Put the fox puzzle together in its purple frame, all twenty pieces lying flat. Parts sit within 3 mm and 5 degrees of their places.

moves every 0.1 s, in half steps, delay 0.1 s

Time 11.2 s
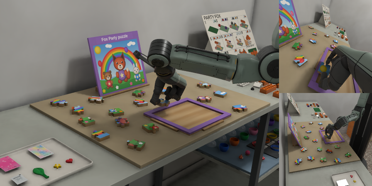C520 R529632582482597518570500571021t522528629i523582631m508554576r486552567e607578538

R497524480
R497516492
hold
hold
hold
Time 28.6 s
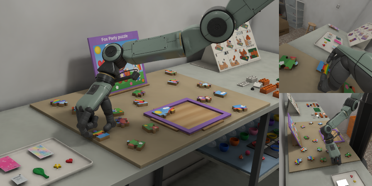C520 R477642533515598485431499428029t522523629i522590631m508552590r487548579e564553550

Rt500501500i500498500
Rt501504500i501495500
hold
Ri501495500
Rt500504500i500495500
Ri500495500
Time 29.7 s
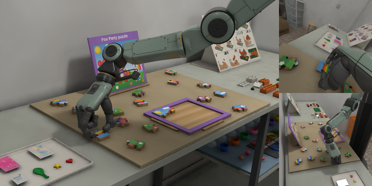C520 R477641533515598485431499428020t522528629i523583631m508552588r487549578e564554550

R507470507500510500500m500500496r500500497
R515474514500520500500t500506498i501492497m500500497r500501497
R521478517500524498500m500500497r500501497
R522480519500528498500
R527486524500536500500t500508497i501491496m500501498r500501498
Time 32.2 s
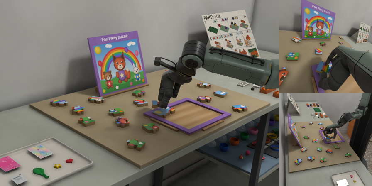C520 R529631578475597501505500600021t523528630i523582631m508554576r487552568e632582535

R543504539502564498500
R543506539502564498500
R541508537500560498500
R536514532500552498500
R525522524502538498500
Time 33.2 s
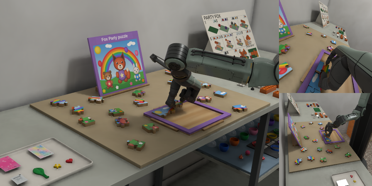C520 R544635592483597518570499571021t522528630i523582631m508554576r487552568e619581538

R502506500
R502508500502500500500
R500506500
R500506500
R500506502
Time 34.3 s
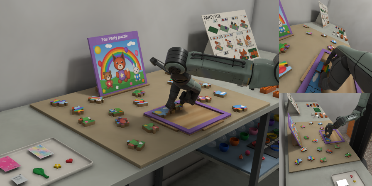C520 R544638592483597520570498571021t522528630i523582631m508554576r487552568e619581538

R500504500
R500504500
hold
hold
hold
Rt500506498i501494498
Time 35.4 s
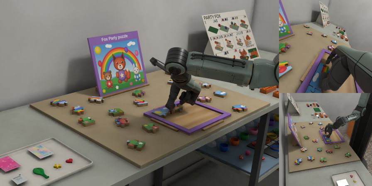C520 R544638592483597520570498572022t522527630i523583631m508554576r487552568e620581538

R532472557497478496500t499494502i499507500m500498508r500499506
R547476581495466497500t499496500i499506500m500499509r500499506
R559482583495462495500t499499499m500500507r500499506
R564488576497462494500m500501505r500498505
R568492563499462494500
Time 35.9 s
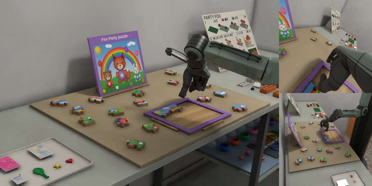C520 R556631610482598510547500588030t521522629i522590631m508552587r487549577e631582536

R571496546501462492500
R574500538501462492500r500500501
R574500526501462494500
R571500512501464494500
R570500504501466494500
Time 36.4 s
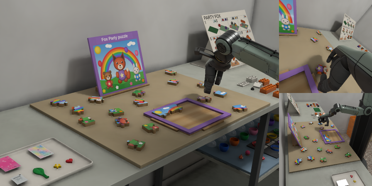C520 R576631621487599502511500599030t521522629i522590631m508553589r487548580e641581526

R568500496503466493500
R560502485503468493500
R540502485501480496500
hold
hold
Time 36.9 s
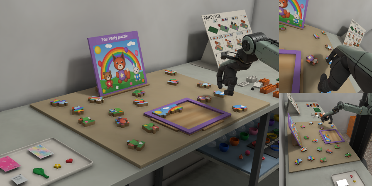C520 R591631618491600500486499599030t521522629i522590631m508553589r487548580e644578513

R498502502500500498500
R500500500
hold
R504494497498498500500
R509484494491494497500
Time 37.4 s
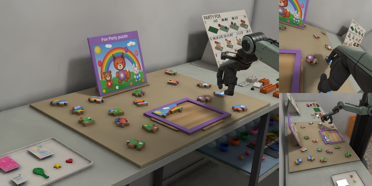C520 R591631618492600499485499599030t521522629i522590631m508553589r487548580e644578513

R520482488491488495500
R538498475497476494500
R552514462503468493500
R556520458507468495500
R550518463508470497500
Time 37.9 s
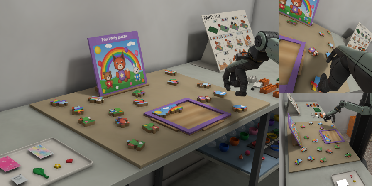C520 R601631612497600496466503594030t521522629i522591631m508553589r487548580e642577506

R540520471506474497500
R525526481504482497500
R515524491502492498500
hold
R502502500
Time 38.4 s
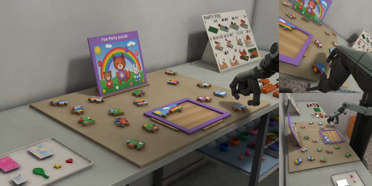C520 R609636606500600500450500587030t521522629i522591631m508553589r487548580e636574496

R500500500
hold
R498506498
R491516497
R491524495
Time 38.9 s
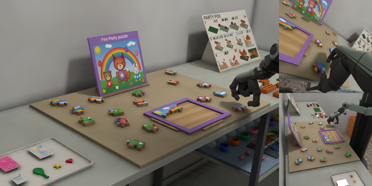C520 R609637606500600500450500587030t521522629i522591631m508553589r487548580e636574496

R493524497
R498516498
hold
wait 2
Rt501504500i501496499
R498500500t501505500i501495499
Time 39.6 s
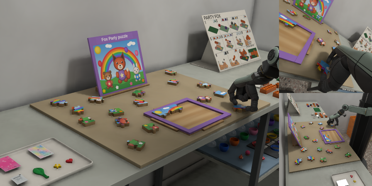C520 R608642605500600500450500587030t521522629i522591631m508553589r487548580e637574496

hold
R500500500i500495500
Rt500503500i500495500
Rt500503500i500495500
Rt500499500i500499500
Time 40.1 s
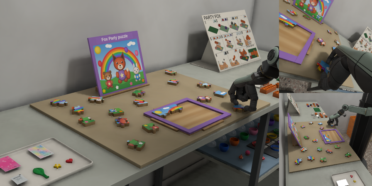C520 R607642605500600500450500587021t522528629i523583630m508553589r487548580e637574496

Rt500503498i500496498m500500499r500500499
Rt500507497i501493497m500500496r500500496
Rt501506498i501495498
R500494500t500507498i501493498m500500496r500500496
R500482500i501492498m500500496r500500497
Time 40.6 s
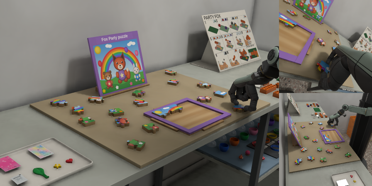C520 R607641605500600500450500587021t522528629i523583630m508553586r487548576e637574496

R491470508500498500500t500508497i501491497m500500496r500500497
R475460521500496500500t501509497i502490497m500500496r500501497
R454460539500494500500
R432472555498492500500t501510497i502489496m500501497r500501498
R416484555498488502500t501511496i502488495r500501498
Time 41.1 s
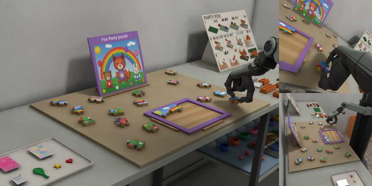C520 R602633610500600500448500585020t523528629i523582631m508553580r487549572e639576502

R404492545498488502500
R399496528498488502500t501512496m500500498r500501498
R396498508501486504500
R398500483501486504500r500501498
R404502462499486504500
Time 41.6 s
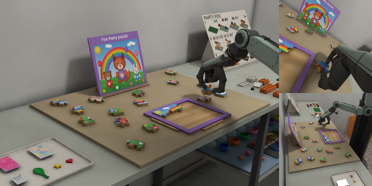C520 R576631620499600499438500579021t523528630i523582631m508554577r487551569e639581524

R413504446499486504500
R428508436498488502500
R447516440498490502500
R468524457
R486522476498496502500
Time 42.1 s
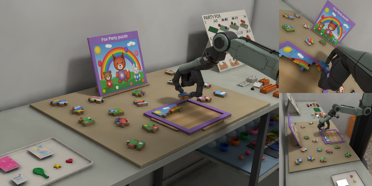C520 R554632608499600498430500572021t523528630i523582631m508554576r487551568e639581528

R496512490
hold
hold
R502504500498500502500
R502506500
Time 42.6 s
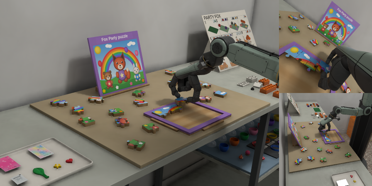C520 R551636603498600498429500570021t523528630i523582631m508554576r487551568e640581528

R500506500498500500500
R500506500
R500506500
R500506500
R500504500
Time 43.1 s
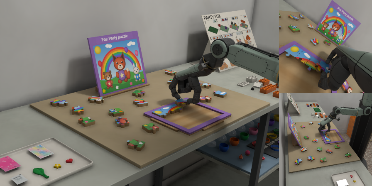C520 R551637603497600496429500570021t523528630i523582631m508554576r487551568e640581528

R500504500
hold
hold
hold
R500502500
hold
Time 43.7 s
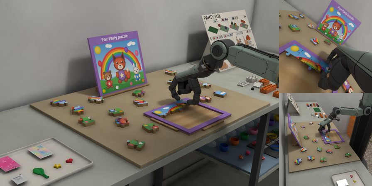C520 R551638603497600496429500570021t523528630i523582631m508554576r487551568e640581528

R498504500
R498504500
R500504500
R500504500
R500506500
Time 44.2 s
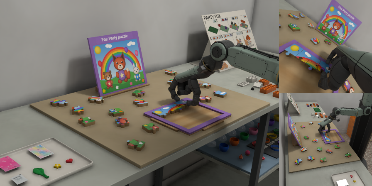C520 R551639603497600496429500570021t523528630i523582631m508554576r487551568e640581528

R500504500
R500502500
hold
hold
Rt501509497i501491497
R500498500t500503499i500497499
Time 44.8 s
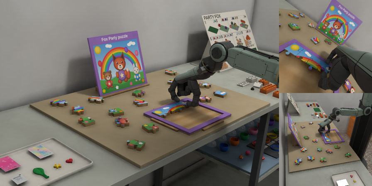C520 R551640603497600496429500570021t523528630i523582631m508554576r487551568e640581528

R500496500t500499500i500501500
R502492502500502500500
R510480508500508500500t500498500i500501500
R523468516500518500500t500497500i500504500m500499504r500499503
R544466533500536500500t499495500i499507499m500499508r500498507
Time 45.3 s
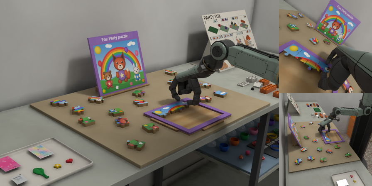C520 R552638604497600497431500572022t523527630i523583631m508554576r487551568e640581528

R563470548502554498500i499506500m500498509r500497508
R571480557502562498500m500500507r500499507
R575490558501562496500i499501500m500500505r500500505
R575496558501562496500r500500503
R574500560501564496500m500500502
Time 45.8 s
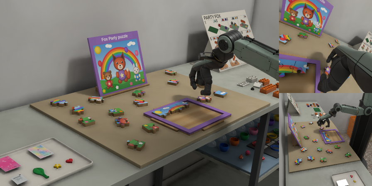C520 R569631617496600498472500596030t522522630i522590631m508552587r487549578e641581526

R574502560501564494500r500500501
R573504558501564494500
R573508556501562494500
R568514553501558494500
R552522542501544496500
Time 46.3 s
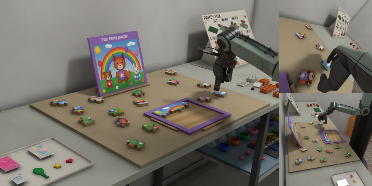C520 R590632632498600500532501595030t522522630i522590631m508552589r487549580e635582532

R533526527499528496500
R516518511499514496500
R503506504
hold
hold
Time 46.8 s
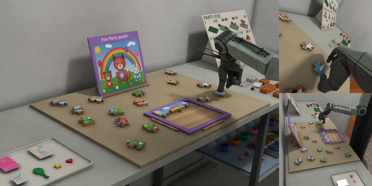C520 R598636639500600500553500585030t522522630i522590631m508552589r487549580e631582538

R494510503
R489520506
R491522506
R496520503
hold
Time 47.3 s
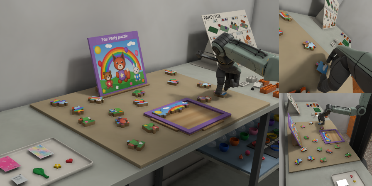C520 R596639640501600500553500585030t522522630i522590631m508552589r487549580e630581539

R500502500
hold
hold
Rt500503499i500497500
Rt500505499i500495500
hold
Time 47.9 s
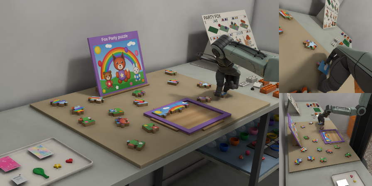C520 R596641640501600500553500585029t522523629i522589631m508552589r487549580e630581539

Rt500503500i500495500
R500500500500502500500t500504500i500495500
Ri501495500
Rt500499500i500499500
Rt501503499i501496498m500500499r500500499
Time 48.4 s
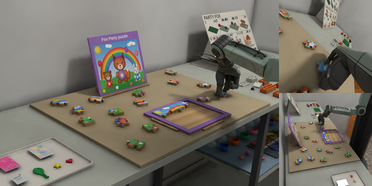C520 R596641640501600500554500584020t522528629i523582631m508552589r487549580e630581540

Rt501507497i501492496m500500496r500500496
Rt502511497i502490496
R500492500i502489496m500500496r500500496
R500478500t501512496i502488495m500500496r500500497
R495468497500488500500m500500496r500500497
R486464490500470500500i502488496m500500496r500501497
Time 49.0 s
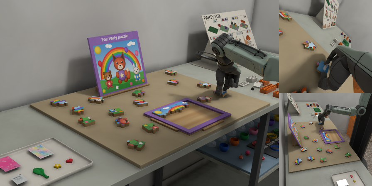C520 R596639640500600500554500584020t523528630i523582631m508552584r487549574e630581539

R477468484500454500500
R472480479500442502500m500500496r500501497
R472488477500438502500
R470492477500438502500m500501497r500501497
R470494479500438502500
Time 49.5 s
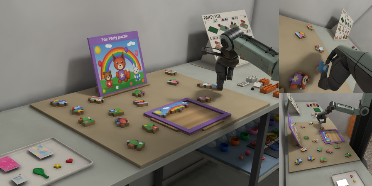C520 R590632635501600500512500599020t523528629i523582631m508552578r487550570e635581531

R472496479500438502500
R472498479500440502500
R470498479499440504500
R470500479499440504500
R472500479498438502500
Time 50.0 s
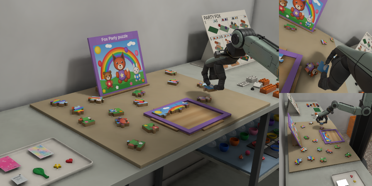C520 R582631629500600500455500589020t523528629i523582631m508553576r487551568e636581527

R470500479498436502500
R468500479498436502500
R470502479498438500500
R470500479498438500500
R470500477496436501500
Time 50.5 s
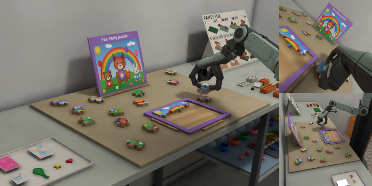C520 R573631623500600500412500548020t523528629i523582631m508553576r487551568e633582533

R470502477496436501500
R468502479496436501500
R468502479496436501500
R470502479496436501500
R470504477496438501500
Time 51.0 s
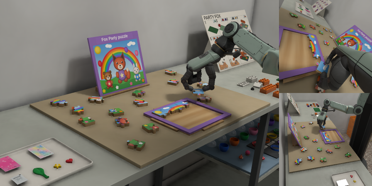C520 R565631617500600499401500488020t523528629i523582631m508553576r487551568e627581548

R470504477498438500500
R470504479498438498500
R472508481498446498500
R479518485498462498500
R490520492498478500500
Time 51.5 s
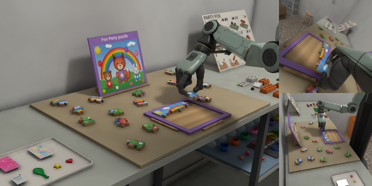C520 R556633612502600498423500436020t523528629i523582631m508553576r487551568e618577561

R497510496498490500500
hold
hold
R498502500497500496500
R498504500493500495500
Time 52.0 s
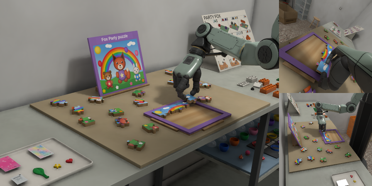C520 R555635610502600498430500428020t523528629i523582631m508553576r487551568e616576564

R498504500493502495500
hold
R500502500498500498500
R500504500
R500506500
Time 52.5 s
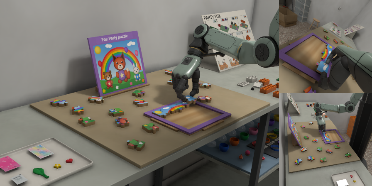C520 R555636610506600493430499429020t523528629i523582631m508553576r487551568e614575566

R500506500
R500506500
R500506500
hold
hold
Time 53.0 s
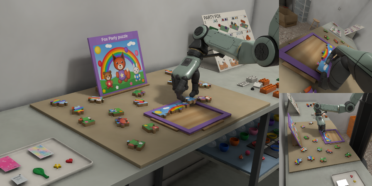C520 R555637610505600493430499429020t523528629i523582631m508553576r487551568e614575567

hold
R502500500
R502496498
R500492498
R500490500502500502500
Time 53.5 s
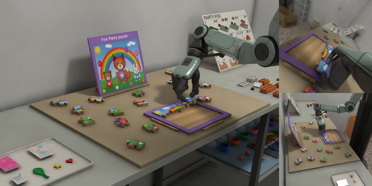C520 R555637610506600493430499429020t523528629i523582631m508553576r487551568e614575567

R502492500507498507500
R504496497510498510500
R502498498508500509500
hold
hold
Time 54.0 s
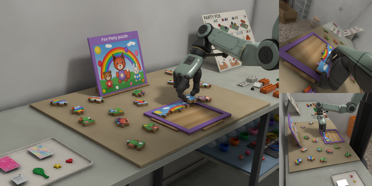C520 R555635610500600499430499428020t523528629i523582631m508553576r487551568e616576563

hold
hold
R500502500497500496500
R500504500495500495500
R498504500495498497500
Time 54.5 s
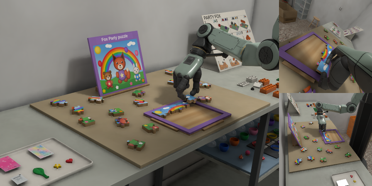C520 R555636610500600498430499428020t523528629i523582631m508553576r487551568e616576563

R498502500496500499500
R500504500498500498500
R502506500
R500506500
R500506500
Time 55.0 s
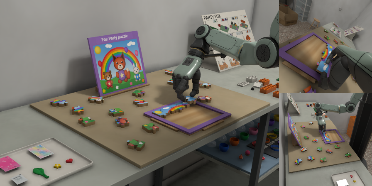C520 R555637610503600495431498428020t523528629i523582631m508553576r487551568e615575565

R500506500
R500506500
hold
hold
hold
